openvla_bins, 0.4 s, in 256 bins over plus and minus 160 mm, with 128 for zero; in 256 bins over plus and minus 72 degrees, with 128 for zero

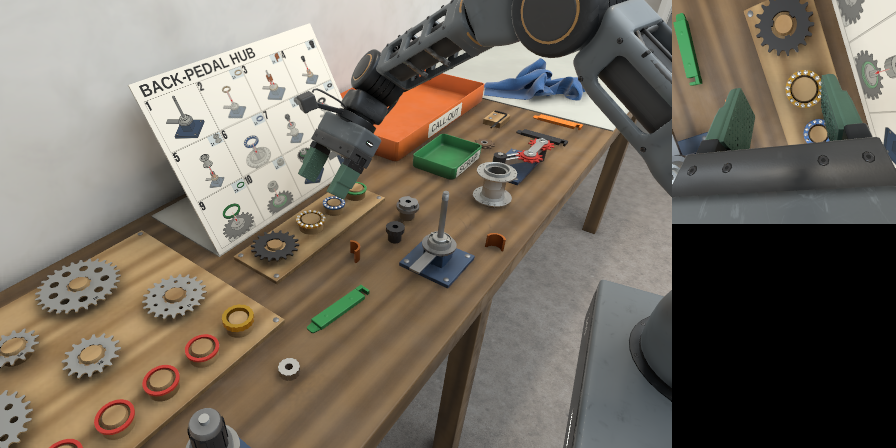R -20 -72 845, -48 87 9, -65 -43 62, 65. Camera 548, -2 -81 -59

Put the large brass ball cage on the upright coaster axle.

109 142 141 125 135 137 176
